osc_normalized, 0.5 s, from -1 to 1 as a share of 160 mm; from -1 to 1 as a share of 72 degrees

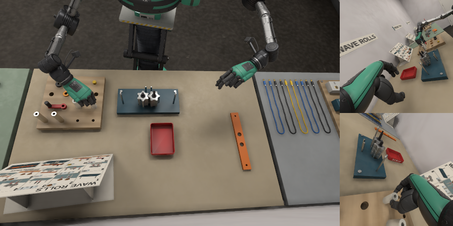R 521 -172 95, 4 8 -100, 46 89 9, 10, tips 15 27 124, 15 61 126, 7 43 72, -10 40 64, -21 39 58. L 402 399 216, 32 -38 -87, -55 67 -50, 53, tips 15 -13 124, 24 -81 126, 7 -80 126, -10 -40 66, -22 -39 60. Base. Camera 891 160 924, -41 3 -91, -13 99 9

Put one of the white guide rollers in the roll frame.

[-0.001, 0.001, 0.092, 0.000, 0.000, 0.000, 1.00, 0.006, 0.030, -0.011, 0.005, -0.022, -0.009, 0.001, 0.002, -0.028, 0.001, 0.003, -0.026, 0.000, 0.006, -0.017, 0.000, 0.000, 0.000, 0.000, 0.000, 0.000, -0.11, 0.000, 0.000, 0.000, 0.000, 0.000, 0.000, 0.000, 0.000, 0.000, 0.000, 0.000, 0.000, 0.000, 0.000, 0.000, 0.000, 0.000, 0.000]
